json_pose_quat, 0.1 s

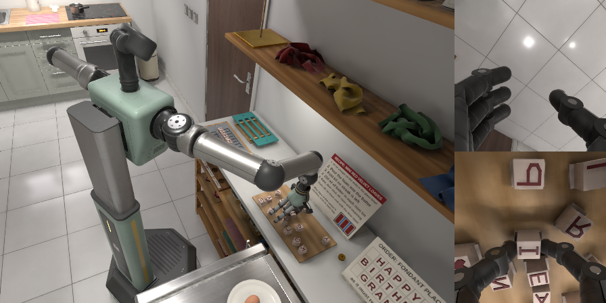R 369 -616 65, -5 3 -100, -88 47 6, 20, tips 0 -22 145, 23 101 130, 0 16 146, -23 98 133. L 250 699 -5, -1 0 -100, -19 98 1, 40, tips 0 29 145, 23 -28 147, 0 -28 147, -23 -28 147. Base. Camera -474 -857 1104, 60 45 -66, 64 -76 6
{"right": {"position": [0.369, -0.616, 0.065], "rotation": [0.014, 0.513, -0.858, -0.025], "gripper": 0.020, "thumb": [0.000, -0.022, 0.145], "index": [0.023, 0.101, 0.130], "middle": [0.000, 0.016, 0.146], "ring": [-0.023, 0.098, 0.133]}, "left": {"position": [0.250, 0.699, -0.005], "rotation": [0.004, 0.095, -0.995, -0.002], "gripper": 0.040, "thumb": [0.000, 0.029, 0.145], "index": [0.023, -0.028, 0.147], "middle": [0.000, -0.028, 0.147], "ring": [-0.023, -0.028, 0.147]}, "base": [0.000, 0.000, 0.000]}

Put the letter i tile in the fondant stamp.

{"right": {"position": [0.369, -0.617, 0.067], "gripper": 0.003, "thumb": [0.000, -0.001, 0.135], "index": [0.023, 0.095, 0.136], "middle": [0.000, -0.013, 0.130], "ring": [-0.023, 0.094, 0.137]}, "left": {"rotation": [0.005, 0.095, -0.995, -0.002], "index": [0.023, -0.027, 0.147], "middle": [0.000, -0.027, 0.147], "ring": [-0.023, -0.027, 0.147]}}
